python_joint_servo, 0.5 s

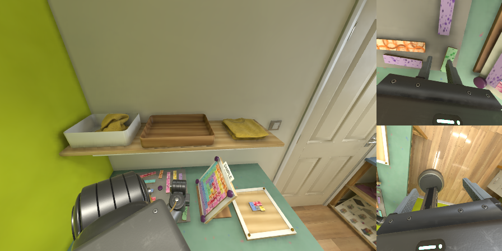R joints 120 41 -108 120 -81 21 167, 457 -280 454, 0 0 -100, 0 -100 0, 110. L joints -7 3 25 106 27 -100 0, 312 457 55, 2 3 -100, 79 -62 -1, 35. Torso joints 926. Base. Head 55 28. Camera 102 74 851, 51 72 -47, 82 -57 0
right.servo_j([2.100, 0.719, -1.879, 2.095, -1.418, 0.364, 2.913])
right.gripper.move(0.110)
left.servo_j([-0.129, 0.053, 0.445, 1.850, 0.479, -1.750, -0.001])
left.gripper.move(0.035)
torso.move(0.926)
base.move(0.000, 0.000, 0.000)
head.move(0.960, 0.488)

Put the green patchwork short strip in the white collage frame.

left.servo_j([-0.085, 0.026, 0.431, 1.770, 0.433, -1.719, 0.007])
head.move(0.957, 0.489)
